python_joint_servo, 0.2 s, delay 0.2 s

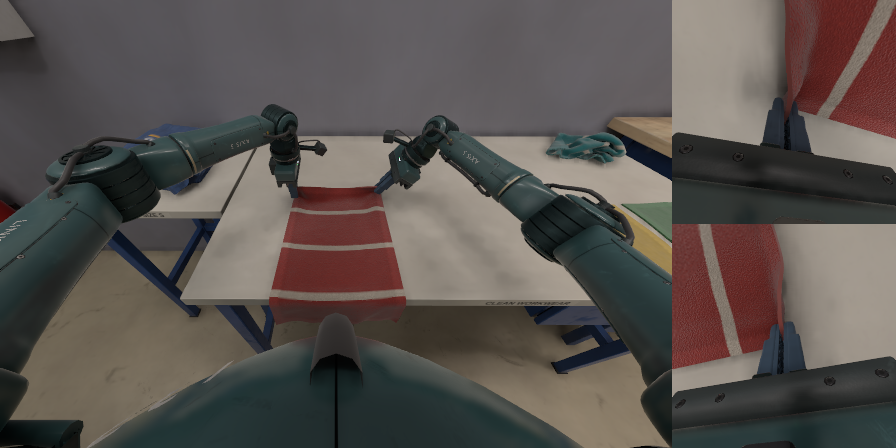R joints 71 23 -61 52 -89 76 -72, 639 -124 854, 12 54 -83, 99 0 14, 3. L joints 86 16 -89 56 -98 81 -50, 624 120 850, 14 0 -99, -99 0 -14, 3. Torso joints 319. Base. Head 0 46. Camera 111 0 1248, 70 0 -72, 0 -100 0
right.servo_j([1.244, 0.405, -1.062, 0.899, -1.558, 1.326, -1.252])
right.gripper.move(0.003)
left.servo_j([1.498, 0.286, -1.561, 0.982, -1.711, 1.415, -0.870])
left.gripper.move(0.003)
torso.move(0.319)
base.move(0.000, 0.000, 0.000)
head.move(0.001, 0.799)

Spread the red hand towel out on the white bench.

right.servo_j([1.243, 0.409, -1.062, 0.909, -1.559, 1.324, -1.248])
right.gripper.move(0.000)
left.servo_j([1.499, 0.290, -1.561, 0.992, -1.714, 1.414, -0.865])
left.gripper.move(0.000)
base.move(0.100, 0.000, -0.001)
head.move(-0.001, 0.798)
